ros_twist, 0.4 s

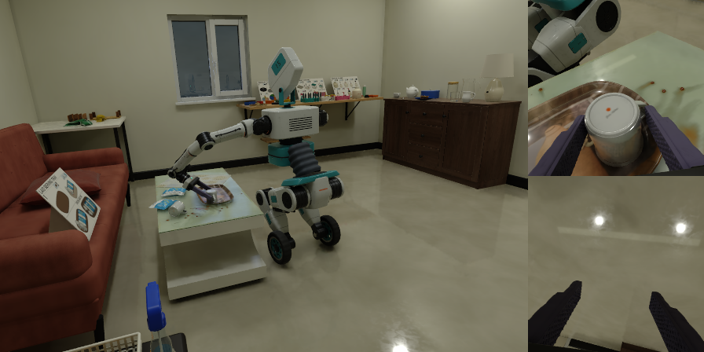R 422 -378 137, -35 -49 -80, 91 -37 -17, 90. L 111 528 49, -53 -64 -55, -77 64 0, 77. Base. Camera -1614 1156 685, 83 -48 -28, -51 -86 -5

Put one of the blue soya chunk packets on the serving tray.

right_twist: {linear: {x: 0.000, y: 0.000, z: 0.000}, angular: {x: 0.00, y: 0.00, z: 0.00}}
right_gripper: {position: 0.090}
left_twist: {linear: {x: 0.041, y: 0.051, z: 0.123}, angular: {x: -0.02, y: -0.05, z: -0.11}}
left_gripper: {position: 0.117}
cmd_vel: {linear: {x: 0.000, y: 0.000}, angular: {z: 0.000}}
